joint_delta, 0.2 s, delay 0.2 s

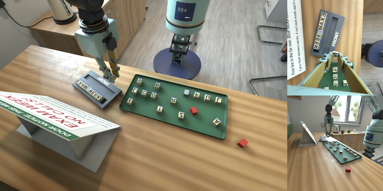R joints 15 50 99 2 31 84, 807 -202 91, 0 2 -100, -98 18 1, 27. Torso joints 155. Camera 1179 107 592, -51 -23 -83, -33 94 -5

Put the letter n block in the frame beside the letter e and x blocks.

R572520453485522503490
